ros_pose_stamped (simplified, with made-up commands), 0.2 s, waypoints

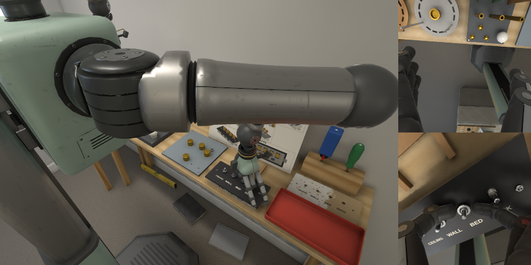R 400 -279 24, 0 0 -100, -48 -88 1, 20, tips 0 -20 129, 23 103 129, 0 17 131, -23 101 131. L 389 387 349, 0 0 -100, 0 -100 0, 126, tips 0 76 145, 23 -74 147, 0 -74 147, -23 -74 147. Base. Camera -64 -496 654, 58 54 -61, 64 -77 -6
right_pose: {position: {x: 0.3997, y: -0.2787, z: 0.0235}, orientation: {x: 0.969, y: -0.245, z: -0.001, w: 0.003}}
right_gripper: {position: 0.0195}
right_thumb: {thumb_x: 0.0000, thumb_y: -0.0197, thumb_z: 0.1289}
right_index: {index_x: 0.0230, index_y: 0.1026, index_z: 0.1290}
right_middle: {middle_x: 0.0000, middle_y: 0.0175, middle_z: 0.1309}
right_ring: {ring_x: -0.0230, ring_y: 0.1011, ring_z: 0.1306}
left_pose: {position: {x: 0.3889, y: 0.3871, z: 0.3494}, orientation: {x: 1.000, y: 0.000, z: -0.001, w: 0.000}}
left_gripper: {position: 0.1261}
left_thumb: {thumb_x: 0.0000, thumb_y: 0.0757, thumb_z: 0.1449}
left_index: {index_x: 0.0230, index_y: -0.0741, index_z: 0.1465}
left_middle: {middle_x: 0.0000, middle_y: -0.0741, middle_z: 0.1465}
left_ring: {ring_x: -0.0230, ring_y: -0.0741, ring_z: 0.1465}
base: {forward: 0.0000, left: 0.0000, turn_left: 0.000}

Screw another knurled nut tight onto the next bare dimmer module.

right_pose: {position: {x: 0.3998, y: -0.2786, z: 0.0235}, orientation: {x: 0.969, y: -0.246, z: -0.001, w: 0.003}}
right_gripper: {position: 0.0103}
right_thumb: {thumb_x: 0.0000, thumb_y: -0.0172, thumb_z: 0.1289}
right_index: {index_x: 0.0230, index_y: 0.1023, index_z: 0.1292}
right_middle: {middle_x: 0.0000, middle_y: 0.0118, middle_z: 0.1309}
right_ring: {ring_x: -0.0230, ring_y: 0.1029, ring_z: 0.1295}
left_pose: {position: {x: 0.3889, y: 0.3872, z: 0.3493}, orientation: {x: 1.000, y: 0.000, z: -0.001, w: 0.000}}
base: {forward: 0.0000, left: 0.0001, turn_left: 0.000}
